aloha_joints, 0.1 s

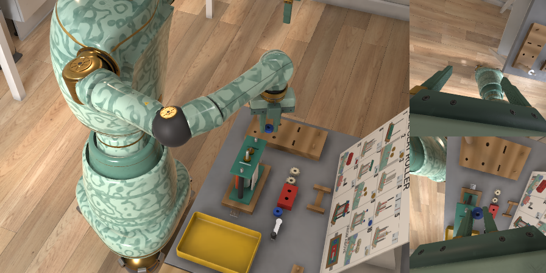R joints 112 26 -90 87 -121 117 -94, 549 -117 186, 0 -2 -100, 90 43 -1, 23. L joints 137 54 -107 101 153 -121 86, 489 296 270, 0 0 -100, 0 -100 0, 110. Torso joints 239. Base. Camera 769 -1088 1280, -25 61 -75, 93 37 -2
[2.399, 0.946, -1.871, 1.761, 2.675, -2.107, 1.509, 1.00, 1.957, 0.450, -1.574, 1.514, -2.115, 2.049, -1.640, 0.21, 0.239, 0.000, 0.000, 0.000]

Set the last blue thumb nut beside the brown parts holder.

[2.400, 0.945, -1.871, 1.761, 2.676, -2.107, 1.510, 1.00, 1.883, 0.342, -1.565, 1.331, -2.163, 2.008, -1.432, 0.13, 0.239, 0.000, 0.000, 0.000]
